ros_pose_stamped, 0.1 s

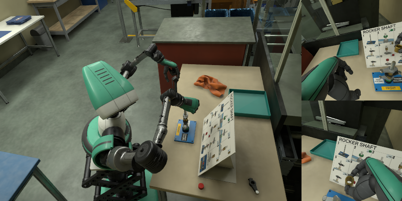R 515 5 1107, 17 47 -87, 94 -35 -1, 10, tips 15 28 124, 16 62 125, 6 45 63, -10 42 56, -22 42 51. L 450 232 1144, 1 -34 -94, -100 -1 -1, 28, tips 16 -17 124, 15 -76 125, 7 -44 74, -10 -40 66, -21 -39 60. Base. Camera 293 -817 1922, 0 75 -66, 99 -10 -12
right_pose: {position: {x: 0.5150, y: 0.0052, z: 1.1065}, orientation: {x: -0.794, y: -0.549, z: -0.211, w: 0.150}}
right_gripper: {position: 0.0099}
right_thumb: {thumb_x: 0.0153, thumb_y: 0.0284, thumb_z: 0.1242}
right_index: {index_x: 0.0159, index_y: 0.0618, index_z: 0.1254}
right_middle: {middle_x: 0.0063, middle_y: 0.0449, middle_z: 0.0629}
right_ring: {ring_x: -0.0103, ring_y: 0.0421, ring_z: 0.0564}
right_little: {little_x: -0.0218, little_y: 0.0417, little_z: 0.0510}
left_pose: {position: {x: 0.4499, y: 0.2323, z: 1.1436}, orientation: {x: 0.698, y: -0.695, z: 0.126, w: 0.121}}
left_gripper: {position: 0.0276}
left_thumb: {thumb_x: 0.0157, thumb_y: -0.0172, thumb_z: 0.1243}
left_index: {index_x: 0.0153, index_y: -0.0760, index_z: 0.1253}
left_middle: {middle_x: 0.0066, middle_y: -0.0436, middle_z: 0.0743}
left_ring: {ring_x: -0.0098, ring_y: -0.0403, ring_z: 0.0659}
left_little: {little_x: -0.0214, little_y: -0.0389, little_z: 0.0598}
base: {forward: 0.0000, left: 0.0000, turn_left: 0.000}

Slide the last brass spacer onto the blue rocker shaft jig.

right_pose: {position: {x: 0.5034, y: 0.0214, z: 1.1051}, orientation: {x: -0.794, y: -0.550, z: -0.211, w: 0.150}}
right_gripper: {position: 0.0000}
right_thumb: {thumb_x: 0.0173, thumb_y: 0.0464, thumb_z: 0.1192}
right_index: {index_x: 0.0179, index_y: 0.0468, index_z: 0.1204}
right_middle: {middle_x: 0.0063, middle_y: 0.0450, middle_z: 0.0630}
right_ring: {ring_x: -0.0105, ring_y: 0.0423, ring_z: 0.0562}
right_little: {little_x: -0.0211, little_y: 0.0408, little_z: 0.0517}
left_pose: {position: {x: 0.4497, y: 0.2324, z: 1.1437}, orientation: {x: 0.698, y: -0.695, z: 0.126, w: 0.121}}
left_thumb: {thumb_x: 0.0158, thumb_y: -0.0171, thumb_z: 0.1243}
left_index: {index_x: 0.0154, index_y: -0.0761, index_z: 0.1253}
left_middle: {middle_x: 0.0066, middle_y: -0.0436, middle_z: 0.0736}
left_ring: {ring_x: -0.0099, ring_y: -0.0403, ring_z: 0.0653}
left_little: {little_x: -0.0212, little_y: -0.0390, little_z: 0.0597}
